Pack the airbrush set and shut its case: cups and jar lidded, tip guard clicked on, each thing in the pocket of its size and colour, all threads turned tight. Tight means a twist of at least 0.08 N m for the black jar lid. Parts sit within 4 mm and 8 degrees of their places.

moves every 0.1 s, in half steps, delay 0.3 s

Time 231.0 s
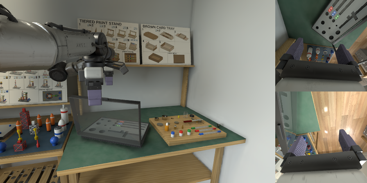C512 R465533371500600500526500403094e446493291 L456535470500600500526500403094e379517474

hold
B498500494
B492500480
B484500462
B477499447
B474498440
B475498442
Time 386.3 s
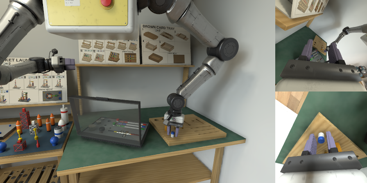C512 R549594424500600500409500541030e599483426 L406506468591500540535450421047e368512368

hold
hold
hold
hold
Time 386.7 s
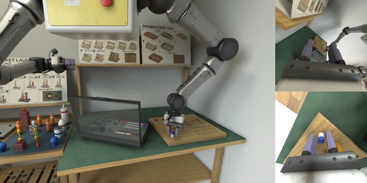C512 R549594424500600500409500542028e599483426 L406506468591500540535450421047e368512368

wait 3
R498478501
R494454505
R471434515500498500500
R439424530500496500500
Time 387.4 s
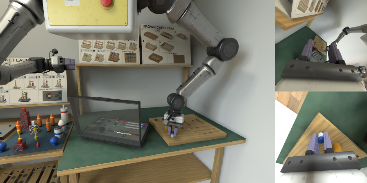C512 R549594424500600500409500542017e599483426 L406506468591500540535450421047e368512368

R409436543500494500500
R392456550500494500500e456536570
R378474552500492500500
R374486551500492500500
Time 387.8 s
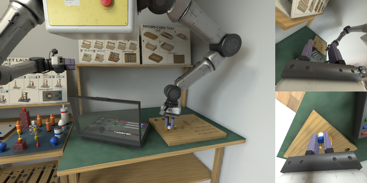C512 R542581427500600500409500541017e601479427 L406506468591500540535450421047e368512368

R375496548500492500500
R376504549500492500500
R376510552500492500500
R376514552500492500500
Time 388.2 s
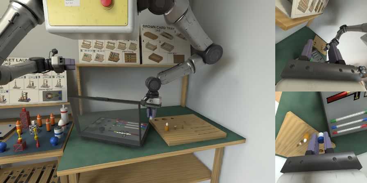C512 R517574438500600500407500536017e589489443 L406506468591500540535450421047e368512368

R380522554500492500500
R387528553500492500500
R406538546
R430546534501496502500
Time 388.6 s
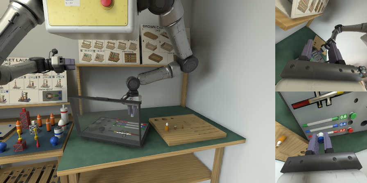C512 R490576449500600500405500530017e566500458 L406506468591500540535450421047e368512368

R462546517
R485538507
R498522501
hold
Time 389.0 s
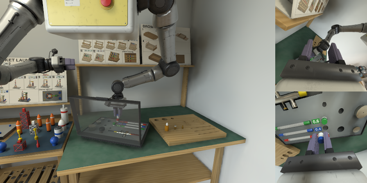C512 R470584459500600500403500526017e545506464 L406506468591500540535450421047e368512368

R500500500
hold
hold
R500508500
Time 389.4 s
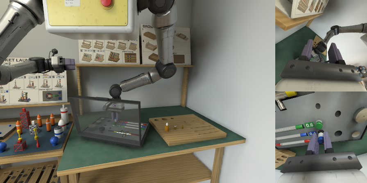C512 R468589460500600501403500525017e542508463 L406506468591500540535450421047e368512368

R502516499
R500516497
R499510498
R498510501
R500512500
R500514500
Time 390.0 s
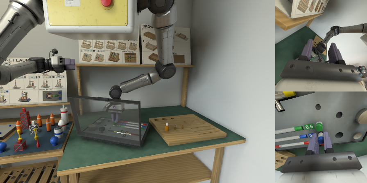C512 R468592459500600500403500525017e541509462 L406506468591500540535450421047e368512368

R500514500500500500510
R500508500500500500508
hold
hold
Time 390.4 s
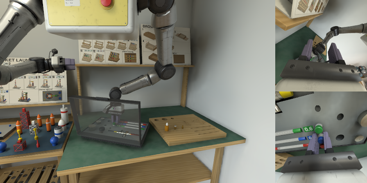C512 R468594459500600500403500525017e540510461 L406506468591500540535450421047e368512368

R501500502
hold
hold
hold
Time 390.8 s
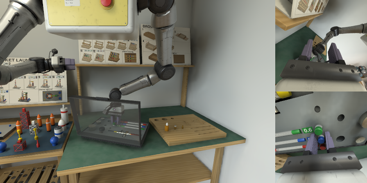C512 R468595460500600500403500525025e539510461 L406506468591500540535450421047e368512368

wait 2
R502478499
R506452498500500500510e519480518
R536432494500504500500
R570424486500506500500
R603438475499508498500
R622456470499508498500
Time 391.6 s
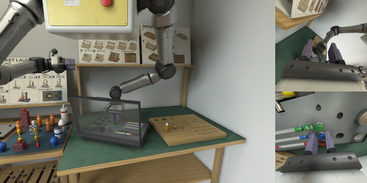C512 R468590459500600501403500525025e542508462 L406506468591500540535450421047e368512368

R631472466500508500500
R633482462500508500500
R632488460500510500500
R633492462498510501500
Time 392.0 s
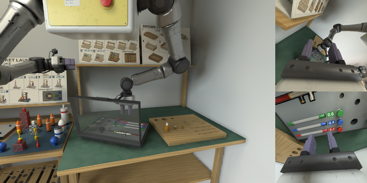C512 R488577455500600500405500531035e563499460 L406506468591500540535450421047e368512368

R632496465497508500500
R629500467499508498500
R613512475500506500500
R592524481500504500500e536460459
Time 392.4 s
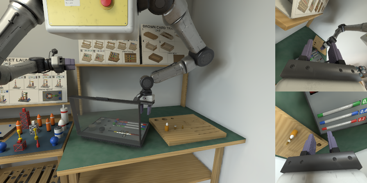C512 R516574447500600500407499537035e588488446 L406506468591500540535450421047e367512368

R557532491
R526530497
R507520499
R503506500
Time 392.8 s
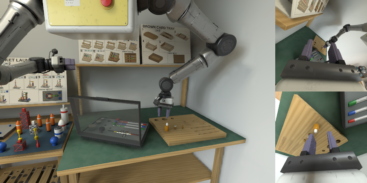C512 R541576441500600500409500541035e601476433 L406506468591500540535450421047e367512368

hold
hold
R500514500
R500528500500502500500
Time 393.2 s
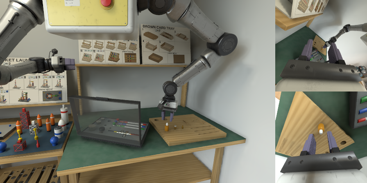C512 R544581441500600500409500541035e601476432 L406506468591500540535450421047e367512368

R497540500
R499544498
R500536500
R500524500
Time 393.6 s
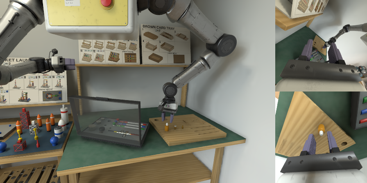C512 R544583441500600500409500542035e600478433 L406506468591500540535450421047e368512368

R501512502
hold
hold
R500500500500500500482
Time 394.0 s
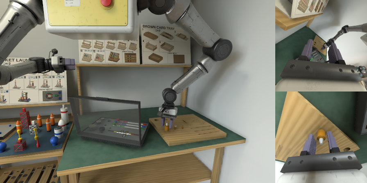C512 R544591441500600500409500542035e597483434 L406506468591500540535450421047e368512368

hold
hold
hold
hold
hold
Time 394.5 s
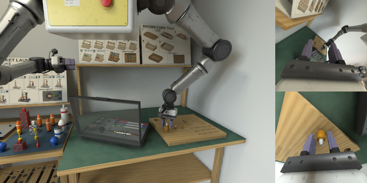C512 R544592441500600500409500542033e597483434 L406506468591500540535450421047e368512368

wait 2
R500482500
R494460502
R475436510500498500500
R448426521500494500500
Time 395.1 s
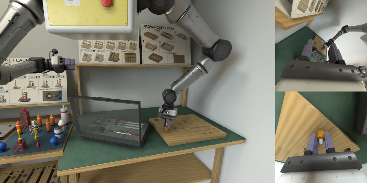C512 R544592441500600500409500542021e597483434 L406506468591500540535450421047e368512368

R418436532500494500500
R397452538500494500500
R383468539500494500500
R380476536500494500500e425544579
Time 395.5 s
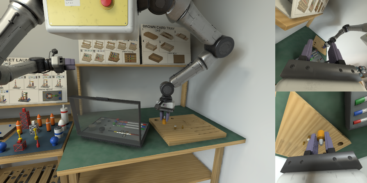C512 R539579443500600500409500540021e599479435 L406506468591500540535450421047e368512368

R379482534500494500500
R379486534500494500500
R379492531500494500500
R378498532500494500500
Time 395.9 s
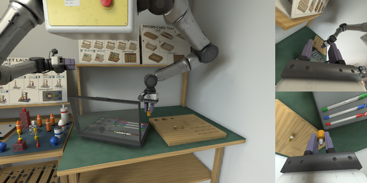C512 R515571451500600500407500536021e587486449 L406506468591500540535450421047e368512368

R381508533500494500500
R382518532498494501500
R387530531498494501500
R395540529501494502500
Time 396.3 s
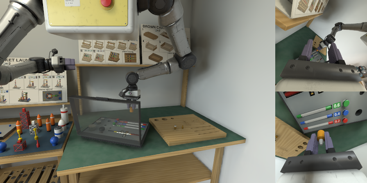C512 R489570458500600500405500532021e565495463 L406506468591500540535450421047e368512368

R416548523501494502500
R440552517
R467546510501498502500
R487534506
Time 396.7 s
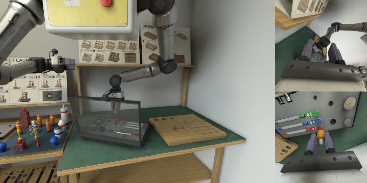C512 R465576465500600499404500528021e542502469 L406506468591500540535450421047e367512368

R498518501
hold
hold
hold
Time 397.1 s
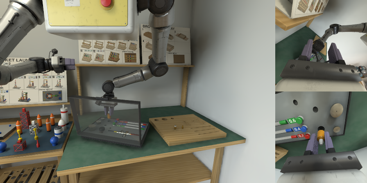C512 R456585467500600500403500526021e531506468 L406506468591500540535450421047e367512368

hold
R500512500
R500524500
R499522498
R500512500
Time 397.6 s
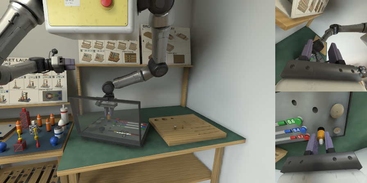C512 R456586467499600500403499526021e531507467 L406506468591500540535450421047e367512368

R500514500
R502522499
R499526498
R500522500500500500510
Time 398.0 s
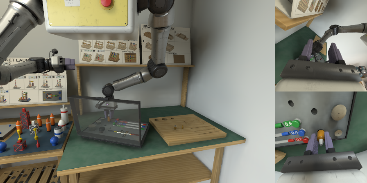C512 R456590467499600500403500526021e529508466 L406506468591500540535450421047e367512368

R500514500500500500509
hold
R500502500
hold
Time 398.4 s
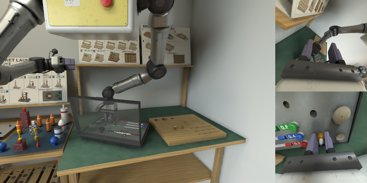C512 R456595467500600500403500526021e528510464 L406506468591500540535450421047e367512368

hold
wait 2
R500478500
R504456499
R530436499e544470524
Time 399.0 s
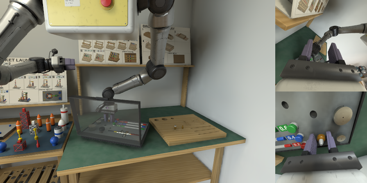C512 R456596467500600500403500526030e528510464 L406506468591500540535450421047e367512368

R561428493499504498488
R594440487499508498500
R615456481500510500500
R626470479500512500500
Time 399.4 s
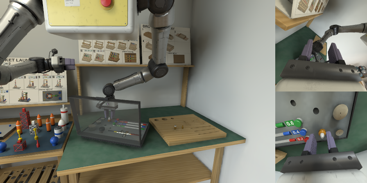C512 R458587467499600500403499526030e533507467 L406506468591500540535450421047e367512368

R628476478499512498500
R630482477499512498500
R630486477500512500500
R628490475500512500500
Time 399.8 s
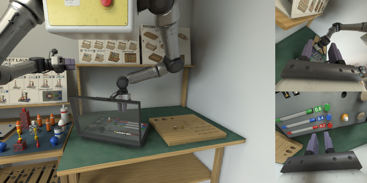C512 R481577463499600500405499533018e556499465 L406506468591500540535450421047e368512368

R627494474499512498500
R628498475500512500500
R628500475500512500500
R630504474500512500500e570436430
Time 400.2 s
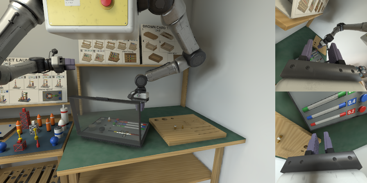C512 R508573458500600500409500541018e581489454 L406506468591500540535450421047e368512368

R627510477500512500500
R626516479500512500500
R622522480499510498500
R604526484502508499500
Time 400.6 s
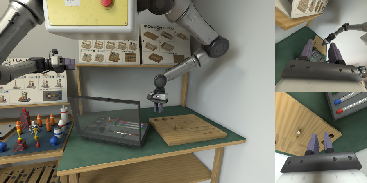C512 R536573453500600500413500549018e599476438 L406506468591500540535450421047e368512368

R583530488502506499500
R554530491500504500500
R529526495
R512516499
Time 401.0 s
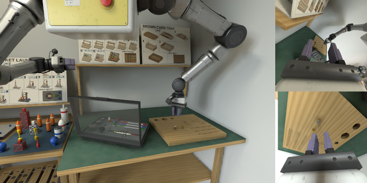C512 R562577449500600500417500555018e607467426 L406506468591500540535450421047e368512368

hold
hold
hold
R498514501
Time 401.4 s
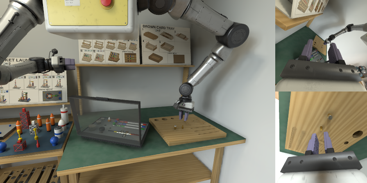C512 R570583448500600500418500557018e607467425 L406506468591500540535450421047e368512368

R500528500
R500540500
R500544500
R498536501
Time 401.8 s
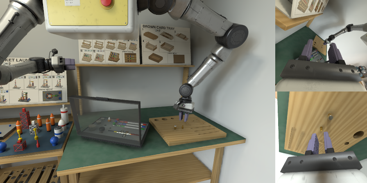C512 R570585448500600500418500557018e606468426 L406506468591500540535450421047e368512368

R500524500
R503512500
hold
hold
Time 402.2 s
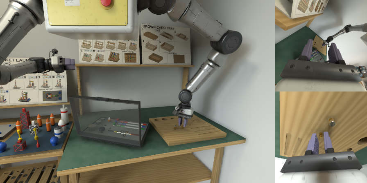C512 R569593448500600500418500557018e603474428 L406506468591500540535450421047e368512368

R500500500500500500482
hold
R500502500
hold
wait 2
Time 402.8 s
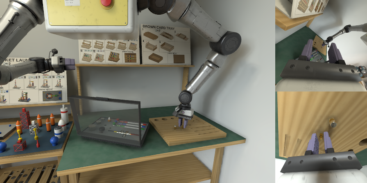C512 R570594448500600500418500557018e602475429 L406506468591500540535450421047e368512368

hold
hold
hold
hold
R499480498
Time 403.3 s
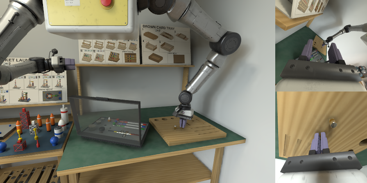C512 R570594448500600500418500557004e602475429 L406506468591500540535450421047e368512368

R492456499499498498500
R470434498499488498500
R442426497500476500500
R412438495500468500500e501488517
R388456494500466500500
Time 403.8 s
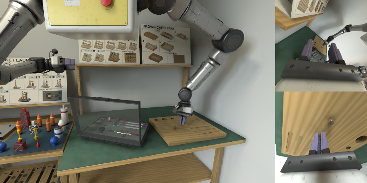C512 R568588448501600500417501556004e604473428 L406506468591500540535450421047e368512368

R374472495500466503500
R371482495498466501500
R372490499500466500500
R372492499500466500500
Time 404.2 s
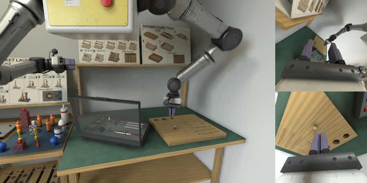C512 R548576447501600500406500535004e604470430 L406506468591500540535450421047e368512368

R372494496500466500500
R372496499500466500500e407558576
R372500499498468501500e396554574
R373502501498468501500
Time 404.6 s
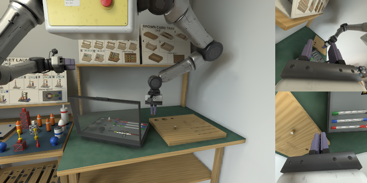C512 R521573446500600500401500510004e592483444 L406506468591500540535450421047e368512368

R374506498500466500500
R374512498501466502500
R378526494501468502500
R390540493500468500500
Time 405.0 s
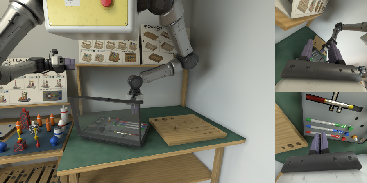C512 R493573446500600500401500485004e570495459 L406506468591500540535450421047e368512368

R413552490500476500500
R440554491500484503500
R469548494
R488536497500498500500
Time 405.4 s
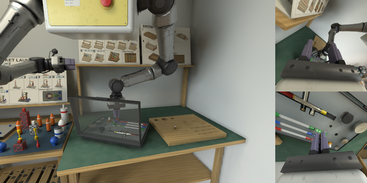C512 R468580444500600500407500462004e544504467 L406506468591500540535450421047e368512368

R497518500
hold
hold
R500500500
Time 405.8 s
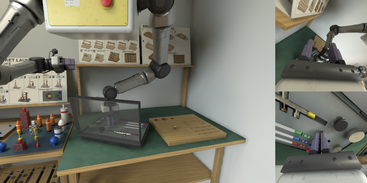C512 R462590443500600500409500458004e533508465 L406506468591500540535450421047e368512368

hold
R500506500
R498512501
R498514501
R500510500
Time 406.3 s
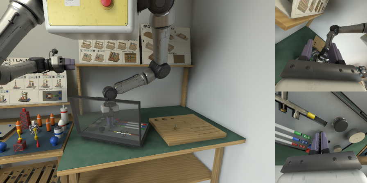C512 R462590443500600500409500458004e533509464 L406506468591500540535450421047e368512368

R500508500
R500508500
R500506500
hold
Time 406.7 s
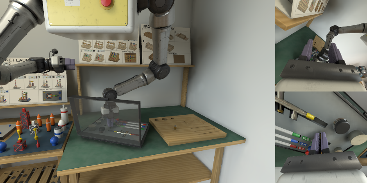C512 R462592443500600500409500458004e532510463 L406506468591500540535450421047e368512368

hold
R500504500
R500508500500500500510
R499508498500500500508
hold
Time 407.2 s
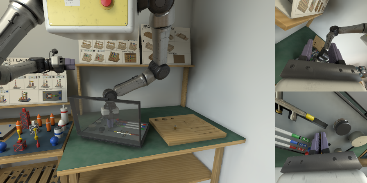C512 R462593443500600500409500458004e532510463 L406506468591500540535450421047e368512368

hold
hold
hold
hold
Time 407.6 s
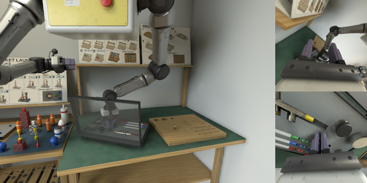C512 R462595443500600500409500458010e531510462 L406506468591500540535450421047e368512368

hold
R503482500
R508460501500500500512
R531440504500506500500
R559430504500512500500
R592438507500516500500
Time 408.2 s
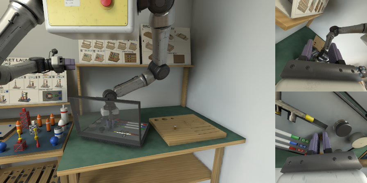C512 R462593443500600500409500458012e532510463 L406506468591500540535450421047e368512368

R610454507500518500500
R623466508499520498500
R625474506499522498500
R624480509500522500500
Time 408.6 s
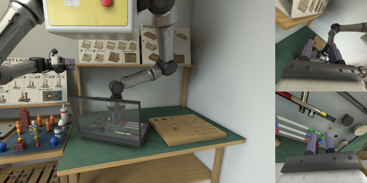C512 R473580444499600500407499464025e546503466 L406506468591500540535450421047e368512368

R624484509500522500500
R627488509502520499500
R626494505499520498500
R624502502499522498500
